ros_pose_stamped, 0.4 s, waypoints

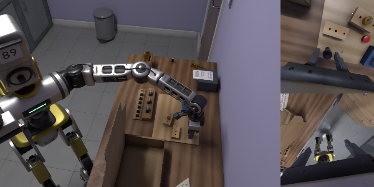R 374 -151 449, 0 0 -100, 0 -100 0, 110. L 518 528 52, 0 0 -100, -64 77 0, 48. Base. Camera 876 -105 1057, -52 45 -73, 66 75 0
right_pose: {position: {x: 0.3744, y: -0.1512, z: 0.4491}, orientation: {x: -1.000, y: 0.000, z: 0.000, w: 0.000}}
right_gripper: {position: 0.1100}
left_pose: {position: {x: 0.5180, y: 0.5276, z: 0.0522}, orientation: {x: 0.338, y: -0.941, z: 0.002, w: 0.002}}
left_gripper: {position: 0.0478}
base: {forward: 0.0000, left: 0.0000, turn_left: 0.000}

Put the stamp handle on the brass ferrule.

right_pose: {position: {x: 0.3743, y: -0.1512, z: 0.4492}, orientation: {x: -1.000, y: 0.000, z: 0.000, w: 0.000}}
left_pose: {position: {x: 0.5179, y: 0.5276, z: 0.0474}, orientation: {x: 0.337, y: -0.941, z: 0.001, w: 0.002}}
left_gripper: {position: 0.0000}
